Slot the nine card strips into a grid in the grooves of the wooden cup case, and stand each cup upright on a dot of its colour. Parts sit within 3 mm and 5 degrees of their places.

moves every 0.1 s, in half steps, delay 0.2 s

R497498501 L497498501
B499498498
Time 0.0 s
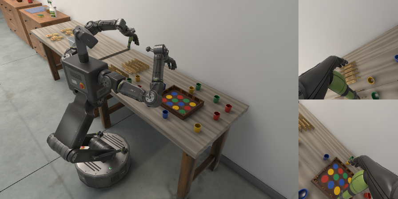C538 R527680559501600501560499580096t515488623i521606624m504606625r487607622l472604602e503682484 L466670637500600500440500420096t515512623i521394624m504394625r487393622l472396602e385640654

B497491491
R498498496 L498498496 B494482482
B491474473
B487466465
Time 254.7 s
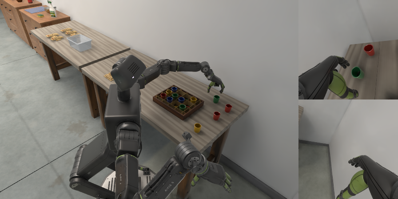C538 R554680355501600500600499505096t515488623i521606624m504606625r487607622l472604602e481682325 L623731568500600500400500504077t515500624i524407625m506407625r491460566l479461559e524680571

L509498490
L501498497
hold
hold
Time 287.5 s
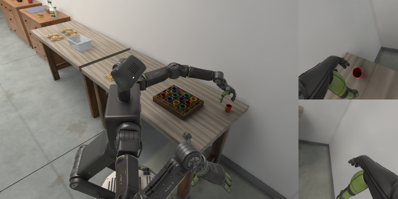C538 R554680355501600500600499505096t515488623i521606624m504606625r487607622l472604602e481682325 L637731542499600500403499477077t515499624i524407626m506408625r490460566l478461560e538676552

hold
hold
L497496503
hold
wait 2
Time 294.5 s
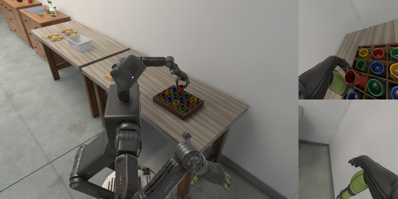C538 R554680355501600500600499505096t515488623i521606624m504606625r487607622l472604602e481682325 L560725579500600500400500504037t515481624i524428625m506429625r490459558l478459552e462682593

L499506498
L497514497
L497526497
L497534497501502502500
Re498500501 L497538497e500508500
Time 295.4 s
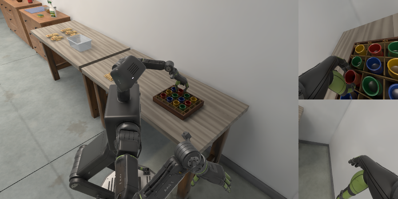C538 R554680355501600500600499505096t515488623i521606624m504606625r487607622l472604602e481682325 L559736579499600500400499504037t515481624i524428625m506429625r490459558l478459552e461683593

L500502500
hold
hold
Lt501496500i499502500m500501500
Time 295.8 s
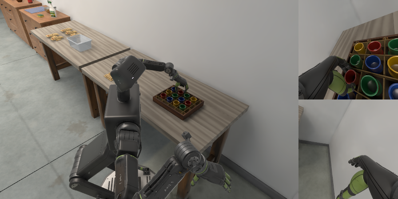C538 R554680355501600500600499505096t515488623i521606624m504606625r487607622l472604602e481682325 L559737578499600500400499504037t515481624i524428625m506429625r490459558l478459552e461683593

L500498500500498500500t499500500i500501500m500501500
Lt500502500i500498500m500498500
L500500500500498500500t500504500i500496500m500496500
Lt500510500i500488500m500487500r500500502l500500502
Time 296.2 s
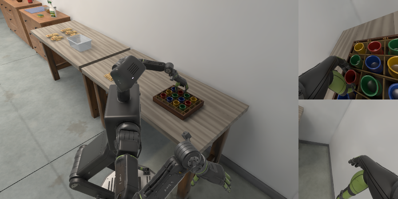C538 R554680355501600500600499505096t515488623i521606624m504606625r487607622l472604602e481682325 L559737578499600500400499503039t515482625i524427626m506429625r490459558l478459552e461683593

L500498500500498500500t500517500i500481500m500480500l500501504
L502488499i500481500m500481500r500501506
L504476499t500508500i500485499l500500503
L502456499i500497500m500497500r500501505l500500502
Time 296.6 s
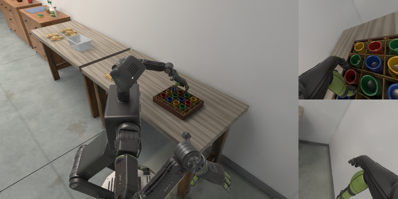C538 R554680355501600500600499505096t515488623i521606624m504606625r487607622l472604602e481682325 L559736579499600500400499502072t515497625i524409626m506410625r490459561l478460556e461683593

L500436500i500501500r500500502
L498418501r500500502l501500501
L500408500501502502500l501500501
L500414500
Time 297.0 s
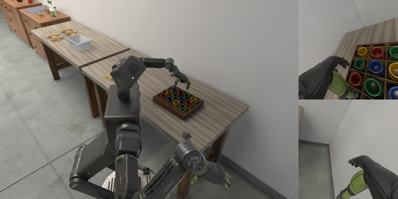C538 R554680355501600500600499505096t515488623i521606624m504606625r487607622l472604602e481682325 L559723579499600500400499502078t515499625i524407626m506407625r490460565l478460558e461683593

L499428498500504500500l500501501
L500450500
L500468500
L502484499
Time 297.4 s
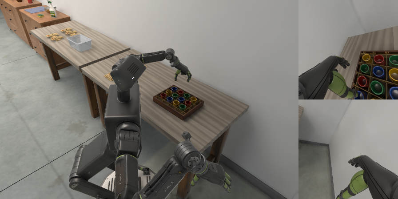C538 R554680355501600500600499505096t515488623i521606624m504606625r487607622l472604602e481682325 L559708579499600500400499504077t515499625i524407626m506407625r490460566l478461559e464681593

hold
hold
hold
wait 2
L498502501
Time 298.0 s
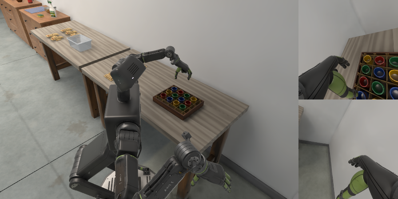C538 R554680355501600500600499505096t515488623i521606624m504606625r487607622l472604602e481682325 L559706578499600500400499504077t515499625i524407626m506407625r490460566l478461559e465681593

hold
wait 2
L501500496500504500500
L497502492500510500500
L495508487500518500500
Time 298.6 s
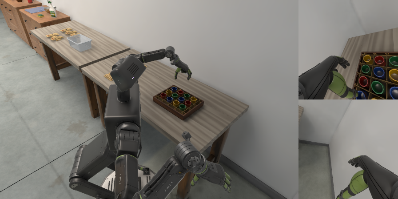C538 R554680355501600500600499505096t515488623i521606624m504606625r487607622l472604602e481682325 L559706578499600500400499504077t515499625i524407626m506407625r490460566l478461559e465681593

L493512481500526500500
L492514477500532500500
L489516474500536500500
L489516474498536501500
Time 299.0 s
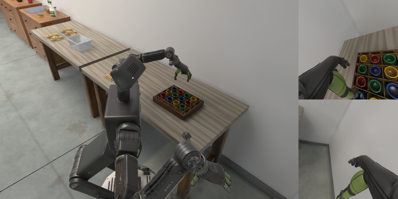C538 R554680355501600500600499505096t515488623i521606624m504606625r487607622l472604602e481682325 L558708575499600501402499520077t515499625i524407626m506407625r490460566l478461559e464681593

L490516474498536501500
L490516474499538498500
L490518472499538498500
L488518472500536500500
